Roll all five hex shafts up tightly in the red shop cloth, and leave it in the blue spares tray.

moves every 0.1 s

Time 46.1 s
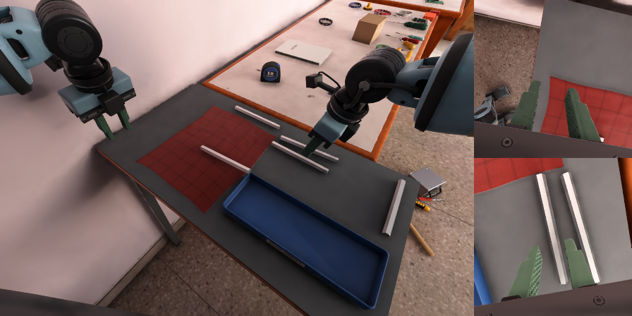C550 R543597342480597515559500581029e606529278 L432583341489599508560500580031e380526286 E508550

R500522499
R498525500
R496520502
R497514502
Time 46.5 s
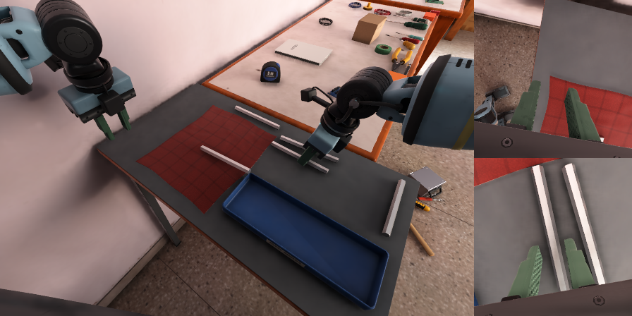C550 R542606342480597515559500581029e605534279 L432583341489599508560500580031e380526285 E508550

R499508501
hold
R500501500500500501478
hold
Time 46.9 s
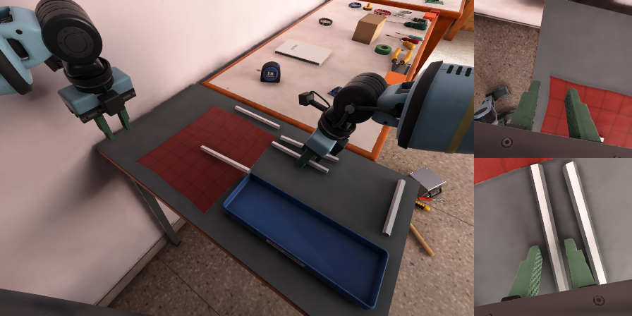C550 R542607342479597516559500581029e605535279 L432583341489599508560500580031e380526286 E508550

hold
hold
hold
hold
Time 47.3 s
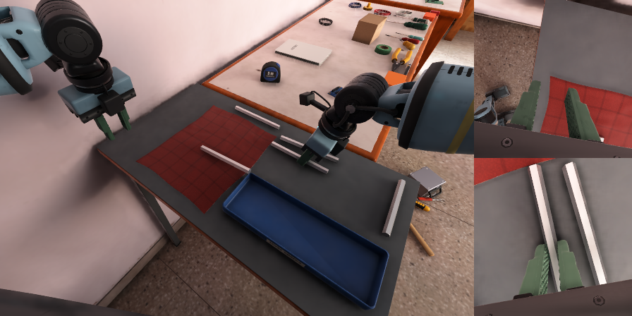C550 R542607342479596516559500581013e605535279 L432583341489599508560500580031e380526286 E508550

R499487500
R495473500
R480466501
R463471499e477480512
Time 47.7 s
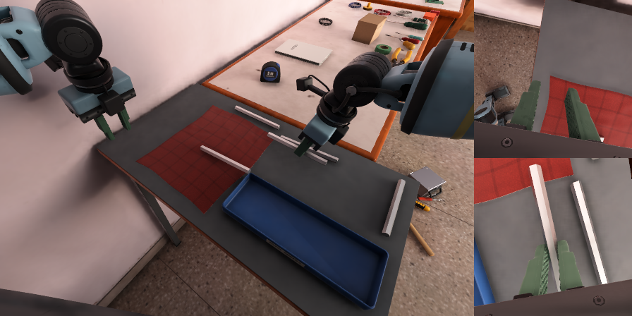C550 R536597342479596515559500581013e603531280 L431583341489599508560500580031e380526286 E508550

R449482499500501499500e465484518
R442494500
R438500500
R438501500
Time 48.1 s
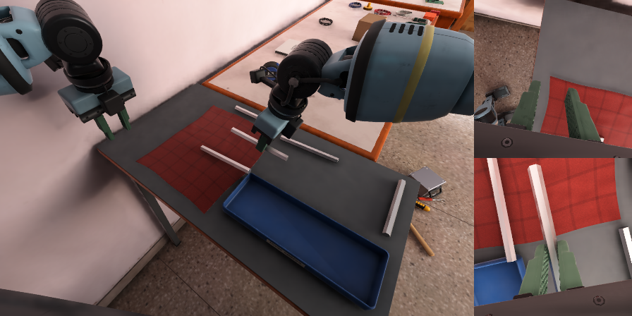C550 R511594342480597515560500580013e586527287 L432583341489599508560500580031e380526285 E508550

R438500499
R438500499
R439501500
R443505500
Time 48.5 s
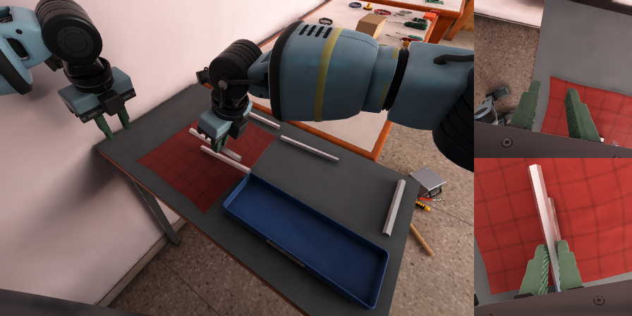C550 R484595341480597515560500580013e563529291 L432583341489599508560500580031e380526285 E508550

R458516500
R476525500e474515500
R493526503e488513500
R501520505
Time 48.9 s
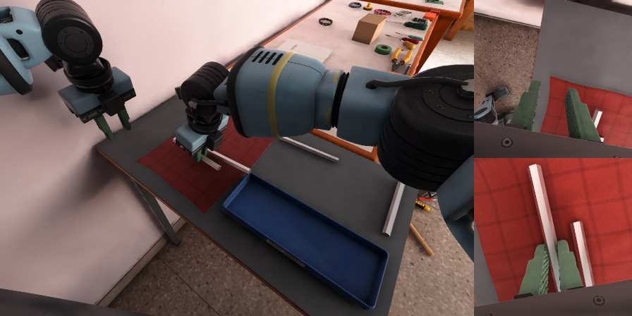C550 R475604342480597516560499580013e550535291 L432583341489599508560500580031e380527286 E508550

R503513504
R502507501
R501502500500501500500
hold
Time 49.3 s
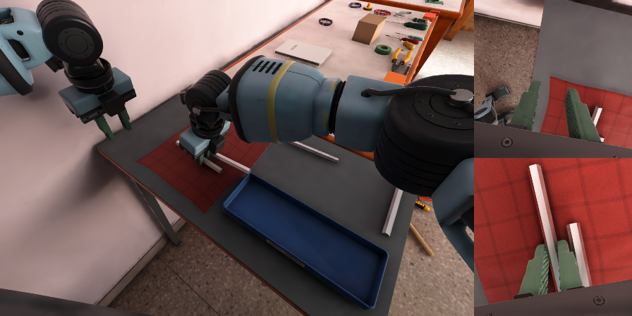C550 R476607342479597516561500580013e550538291 L432583341489599508560500580031e380526286 E508550

R500500500
hold
R500500500500500500510
R500500500500500500506
hold
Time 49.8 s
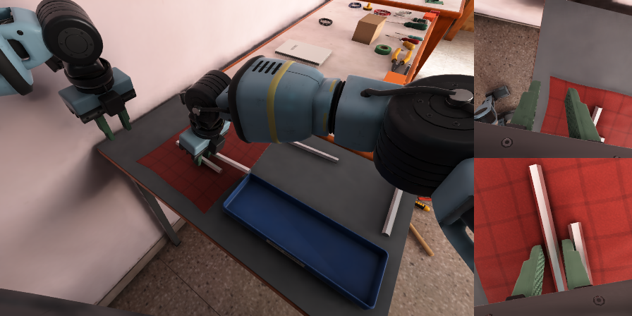C550 R476607342480597516561500580019e550538291 L432583341489599508560500580031e380526286 E508550

hold
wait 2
R500498500
R500488500
R503477500500499500500
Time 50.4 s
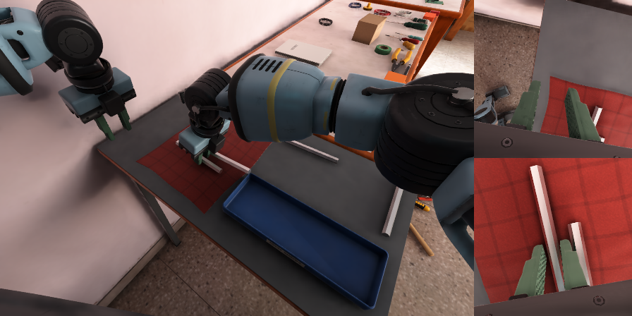C550 R476605342480597516561500580019e550537291 L432583341489599508560500580031e380526286 E508550

R516471502500498500500
R532472503500498500503
R546483504500498500500
R553494504499498500500
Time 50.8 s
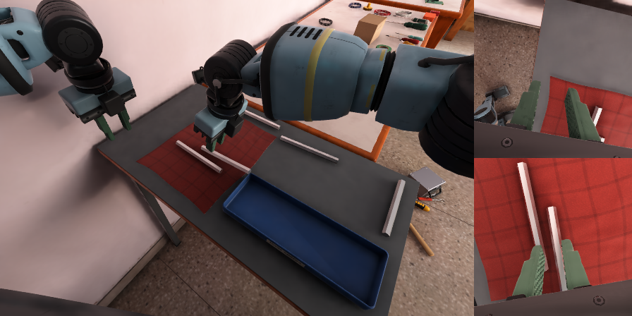C550 R488595344479597516558499581022e563530291 L432583341489599508560500580031e380526286 E508550

R556501505499498500500
R557502505500498500503
R557503505500497500500e543498490
R557502505e540498488
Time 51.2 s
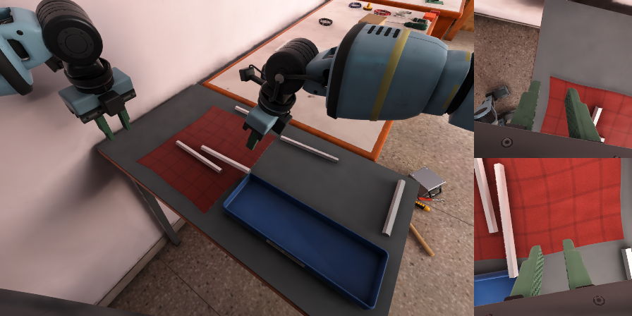C550 R513595346479597515556500583025e583529288 L432583341489599508560500580031e380526285 E508550

R557502505500498500500
R557502506500498500503
R556503505500498500500
R553502505500498500500
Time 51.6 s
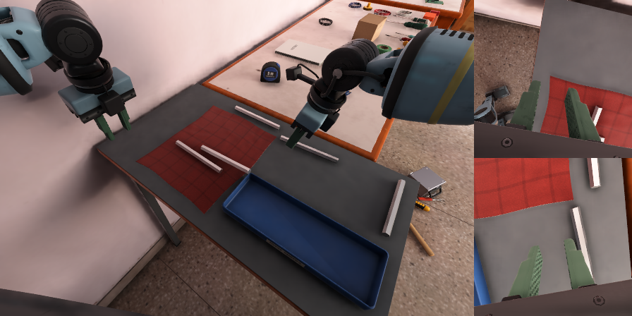C550 R537596348478596514553500585028e599531282 L432583341489599508560500580031e380526285 E508550

R543502504
R530501503500499500500
R515501501
R505501501
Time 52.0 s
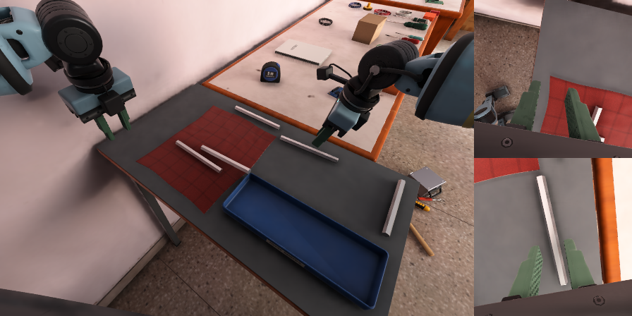C550 R551596350477596514552500586028e606533278 L432583341489599508560500580031e380526286 E508550

hold
hold
R499511498
R499521497
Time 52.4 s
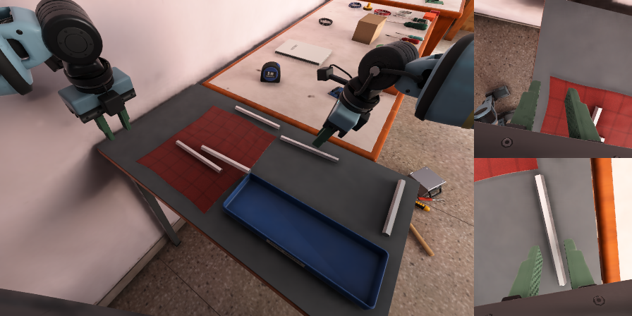C550 R551598350478596514552500586028e606534278 L432583341489599508560500580031e380526286 E508550

R498525499
R496520502
R497514502
R498507501
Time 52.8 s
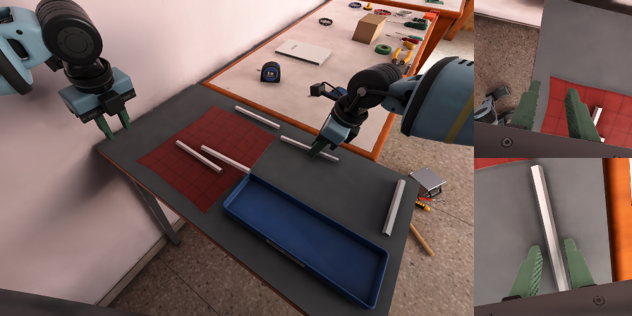C550 R550607350478597514552500586028e605538279 L432583341489599508560500580031e380526285 E508550

R499503500
hold
hold
R500501500499500500479
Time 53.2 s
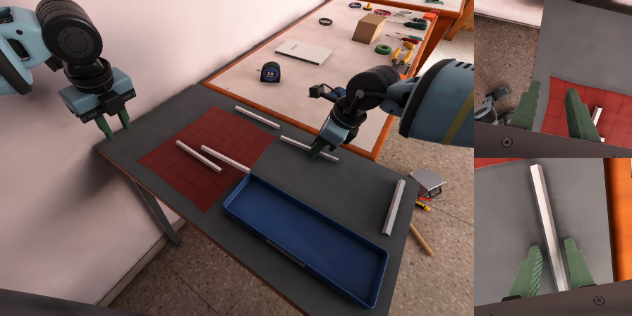C550 R550607350478597514552499586028e604538279 L432583341489599508560500580031e380526286 E508550

hold
hold
R499501499500500500500
hold
